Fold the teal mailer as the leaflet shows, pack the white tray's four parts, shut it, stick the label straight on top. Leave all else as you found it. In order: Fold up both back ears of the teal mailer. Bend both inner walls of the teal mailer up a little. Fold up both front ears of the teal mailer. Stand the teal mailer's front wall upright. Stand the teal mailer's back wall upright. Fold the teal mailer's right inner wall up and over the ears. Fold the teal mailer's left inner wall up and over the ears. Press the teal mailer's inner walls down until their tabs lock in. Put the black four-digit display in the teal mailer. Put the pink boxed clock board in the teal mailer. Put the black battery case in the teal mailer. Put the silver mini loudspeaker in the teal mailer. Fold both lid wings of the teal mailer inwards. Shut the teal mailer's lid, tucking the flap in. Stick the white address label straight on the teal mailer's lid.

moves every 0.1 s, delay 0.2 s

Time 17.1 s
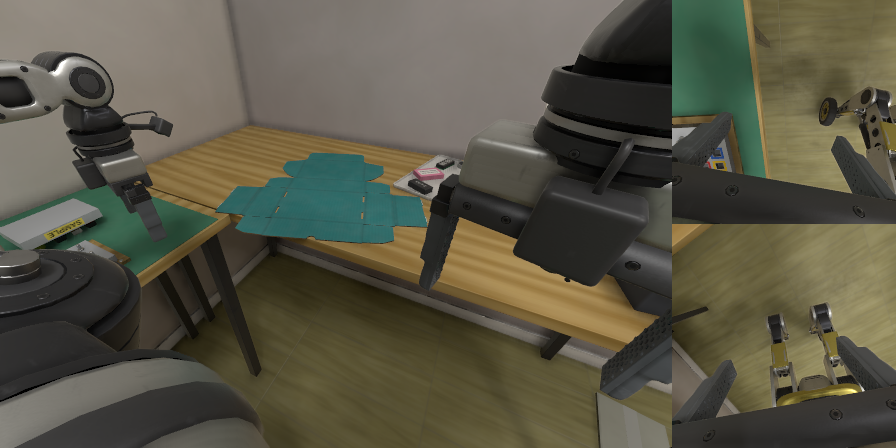C536 R531544279500600500574500432110e590501239 L418568344500600500574500432110e389514278 E543536

hold
R500497500 L500497500
R500490500e500491500 L500490500e500491500
R500482500e500482500 L500482500e500482500
R500478500e500477500 L500478500e500477500
R500479500e500478500 L500479500e500478500
R500484500e501482500 L500484500e500481500
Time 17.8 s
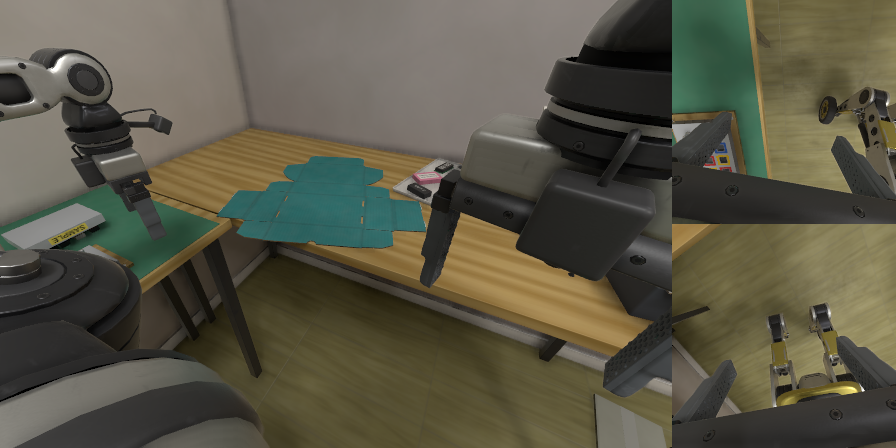C536 R531543279500600500574500432110e590500239 L418567344500600500574500432110e389514278 E543536

R500493500
L500499500
hold
hold
hold
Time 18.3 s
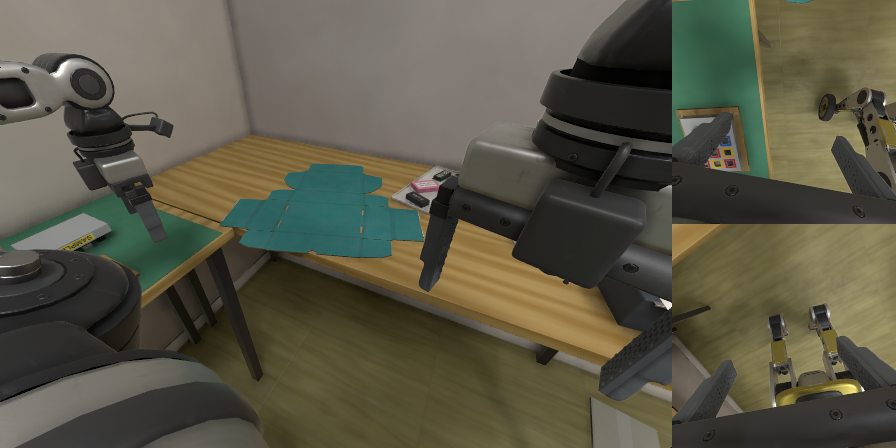C536 R531544279500600500574500432110e590501239 L418568344500600500574500432110e389514278 E543536

R495500498499503506460 L508500499500500500460
R489501496498508512460 L516501498500500500460
R482499495497514521460 L523502498500500500460
R475495495495519528463 L527502497499500499460
R473487497492524533500 L530503497
R473479502490528537500 L532503497
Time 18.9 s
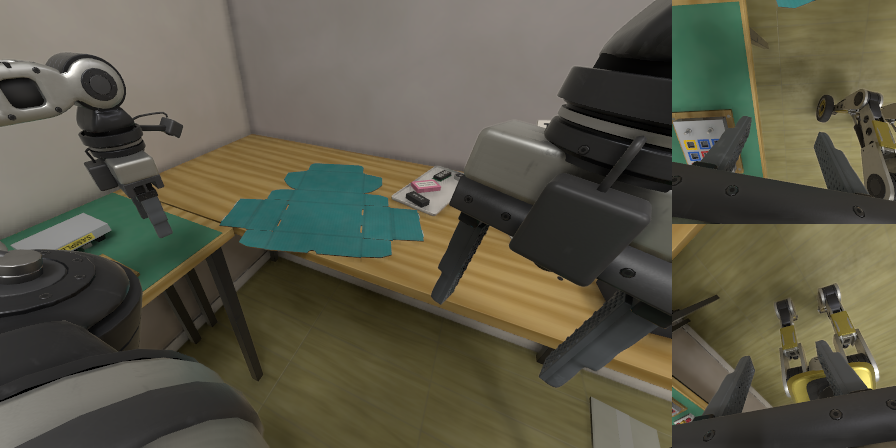C536 R526544278483598499565510424068e594505238 L424568343500600500574500432070e389514280 E543536

R478470508488530539500 L533503496500501500500
R484462515487531539500e519524481 L534502496500501499500
R493455522485531539500 L534503496
R502451527484531540500 L533503496499500499500
R515450533482531541500 L533503497
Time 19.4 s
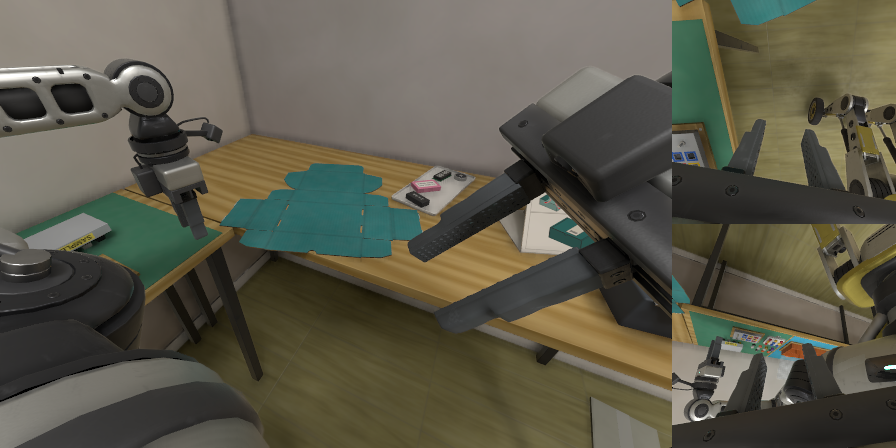C536 R514531281426567508506518402040e604519230 L441570342501600499573499432040e391515289 E543536

R526449537482530542500 L534503497
R538451540481530543500 L534503496499501499500
R549454541481529544500 L533503496
R561461540481528544500 L533503496
R570469539481527545500 L534503497
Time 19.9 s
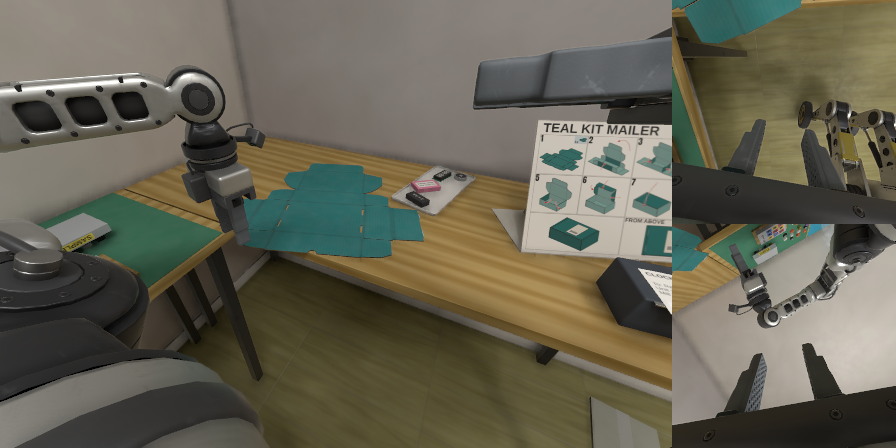C536 R526502300413503549454462420040e612530218 L461571339502600498573497431040e398521306 E543536

R577478535481526546500 L533503497
R581487530482524546500 L533503497499500499500
R585499524482524547500 L533503496
R586511519482523547500 L534503496
R583523512483523547500 L534502496500501499500
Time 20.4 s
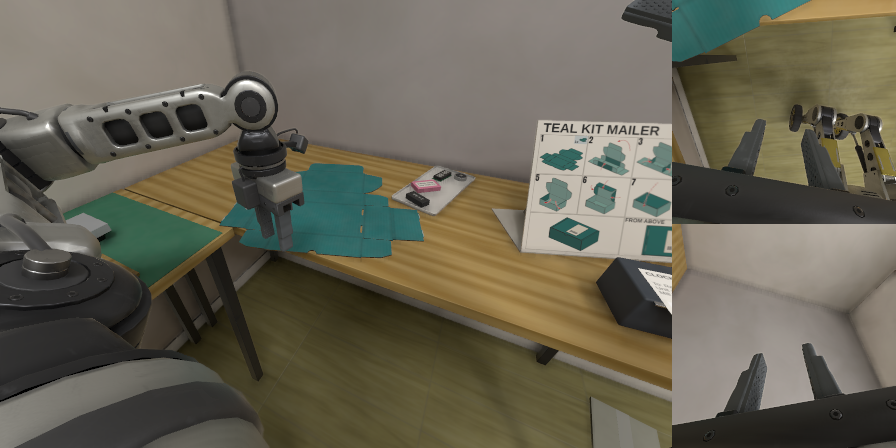C536 R566490319459471587482409461040e615525206 L479573337503600497572496431040e410533323 E543536

R579533507484523546500 L533503497e531517521
R572543500484522546500 L533503497
R564551494484521546500 L534503496499500499500
R554559487483521545500 L533503496
R543564482483521544500 L533503496e532504513
